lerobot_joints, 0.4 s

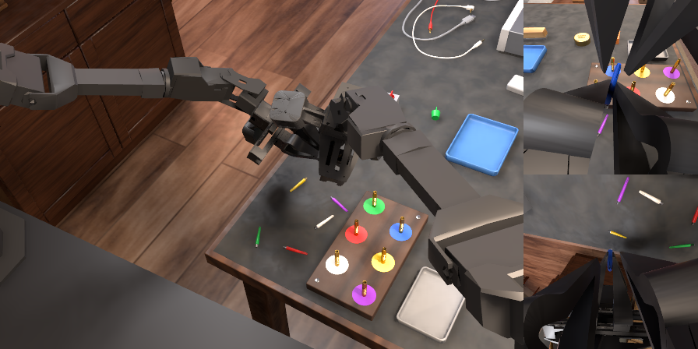R joints 45 21 83 5 49 -62, 437 -71 166, 27 37 -89, -92 -17 -36, 20. L joints 41 40 72 73 45 70, 446 -53 145, -1 -89 -46, -96 13 -24, 4. Camera -135 -346 853, 53 39 -75, 48 -87 -11
{"right_j1.pos": 45.1, "right_j2.pos": 21.2, "right_j3.pos": 82.7, "right_j4.pos": 5.3, "right_j5.pos": 48.9, "right_j6.pos": -61.6, "right_grip.pos": 30, "left_j1.pos": 41.5, "left_j2.pos": 40.1, "left_j3.pos": 71.9, "left_j4.pos": 72.6, "left_j5.pos": 44.7, "left_j6.pos": 70.0, "left_grip.pos": 6}

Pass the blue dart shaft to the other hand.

{"right_j1.pos": 45.2, "right_j2.pos": 21.9, "right_j3.pos": 81.6, "right_j4.pos": 5.2, "right_j5.pos": 49.9, "right_j6.pos": -61.7, "right_grip.pos": 30, "left_j1.pos": 41.5, "left_j2.pos": 40.1, "left_j3.pos": 71.9, "left_j4.pos": 72.6, "left_j5.pos": 44.7, "left_j6.pos": 70.0, "left_grip.pos": 0}
